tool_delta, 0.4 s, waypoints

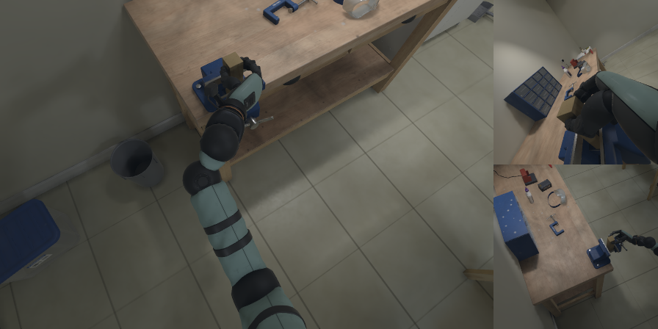R -30 474 444, -38 27 88, 92 1 40, 32, tips 15 22 124, 22 69 125, 5 69 125, -12 42 56, -28 40 51. Base. Camera 1540, 0 93 36, 100 0 0

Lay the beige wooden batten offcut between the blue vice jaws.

R497501501500500500485t501509498i500495499m500495498r500500500l500500500
